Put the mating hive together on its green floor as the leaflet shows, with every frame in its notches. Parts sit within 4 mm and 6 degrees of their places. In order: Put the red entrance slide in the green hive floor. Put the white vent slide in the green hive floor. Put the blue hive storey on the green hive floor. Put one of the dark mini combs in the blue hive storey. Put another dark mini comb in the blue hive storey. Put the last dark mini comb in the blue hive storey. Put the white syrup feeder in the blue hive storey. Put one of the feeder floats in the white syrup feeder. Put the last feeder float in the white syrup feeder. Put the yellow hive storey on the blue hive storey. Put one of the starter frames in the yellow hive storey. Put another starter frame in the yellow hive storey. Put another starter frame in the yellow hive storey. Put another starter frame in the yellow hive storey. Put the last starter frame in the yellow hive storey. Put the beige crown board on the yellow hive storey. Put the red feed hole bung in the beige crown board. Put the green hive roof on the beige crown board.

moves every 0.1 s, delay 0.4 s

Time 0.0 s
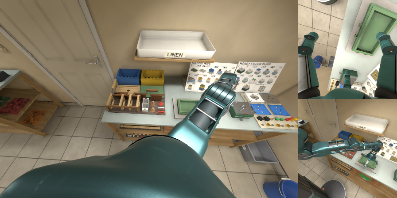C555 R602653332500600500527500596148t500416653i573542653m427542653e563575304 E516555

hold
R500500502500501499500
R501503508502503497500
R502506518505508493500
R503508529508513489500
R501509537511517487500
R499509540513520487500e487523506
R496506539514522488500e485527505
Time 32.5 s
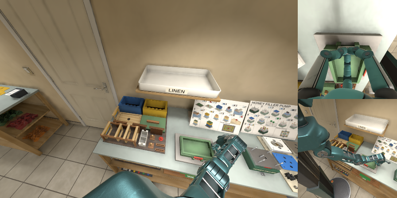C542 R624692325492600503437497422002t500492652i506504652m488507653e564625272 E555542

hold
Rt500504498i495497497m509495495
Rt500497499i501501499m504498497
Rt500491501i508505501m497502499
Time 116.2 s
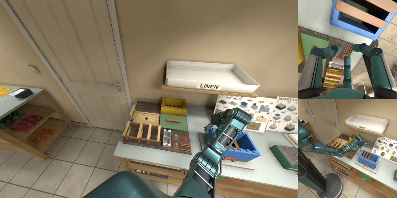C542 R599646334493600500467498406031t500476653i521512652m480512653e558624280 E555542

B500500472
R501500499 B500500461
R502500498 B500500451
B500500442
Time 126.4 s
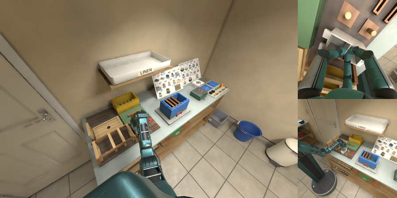C542 R477681359500600500559500419001t500488652i507504652m494504652e501639282 E555542

R501481500
R503475502
R506474504
R510472507
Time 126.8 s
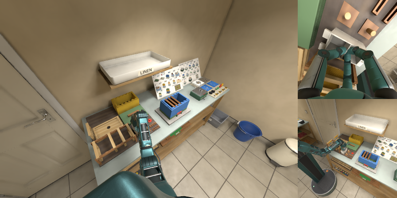C542 R477681359500600500559500419001t500488652i507504652m494504652e501639282 E555542

R514469510
R518465512
R520461514
R521458515
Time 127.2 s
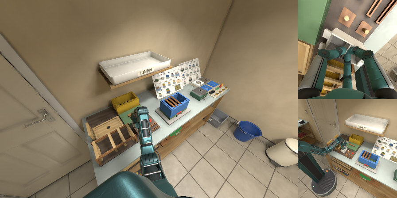C542 R479670360500600500559500419001t500488652i507504652m494504652e501637285 E555542

R521458514499501500500
R520460513
R518464513
R514472510
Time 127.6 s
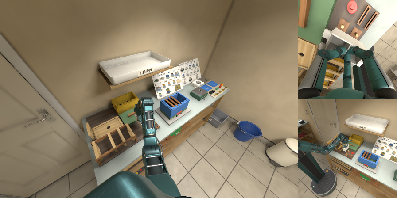C542 R487655366500600500559500419001t500488652i507504652m494504652e504631293 E555542

R510480506
R505490503
hold
hold
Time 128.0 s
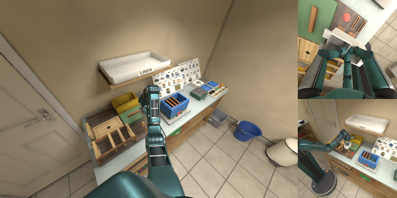C542 R495639372500600500558500419001t500488652i507504652m494504652e507620303 E555542

hold
hold
hold
hold
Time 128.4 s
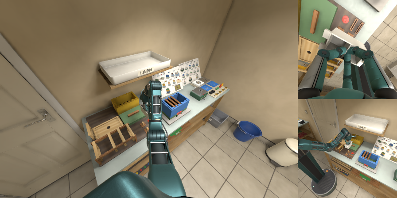C542 R496635373500600499558500419001t500488652i507504652m494504652e509617306 E555542

hold
B502500500
B510500500
B521500500
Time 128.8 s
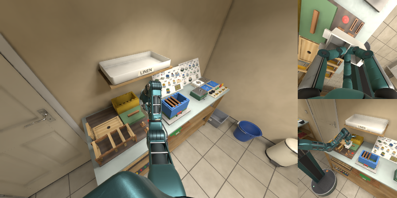C542 R496635373500600500558500419001t500488652i507504652m494504652e509617305 E555542

B532500501
R504502503500500501500 B542500501
R504502502 B551500501
B558500501
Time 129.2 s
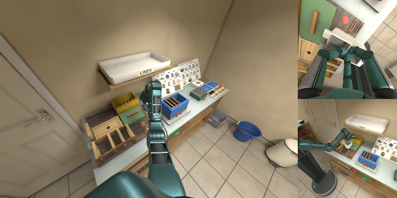C542 R497635373500600500558500419001t500488652i507504652m494504652e509617306 E555542

B563500501
B566500501
B568500501
B568500501
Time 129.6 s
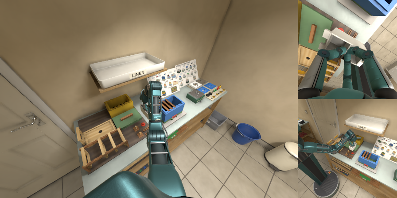C542 R497636373500600500558500419001t500488652i507504652m494504652e506617304 E555542

B566500502
B561500502
B555500501
B547500501
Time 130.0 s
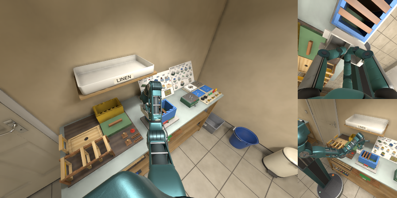C542 R496636373499600500558500419001t500488652i507504652m494504652e506617303 E555542

B538500501
B528500501
B518500500
hold
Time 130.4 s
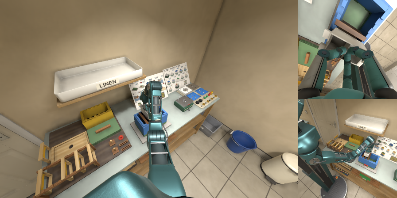C542 R496636373499600500558500419001t500488652i507504652m494504652e506617303 E555542

hold
hold
hold
hold
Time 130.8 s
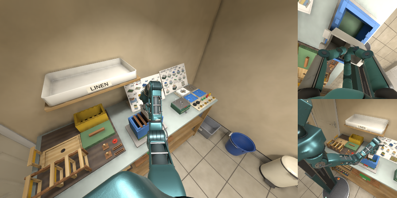C542 R496636373499600500558500419001t500488652i507504652m494504652e508617304 E555542

hold
hold
hold
hold
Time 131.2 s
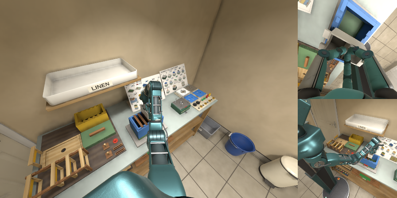C542 R497636373500600500558500419001t500488652i507504652m494504652e509617306 E555542

R507501503
R516503508501500501500
R521504511
R520505511501500501500
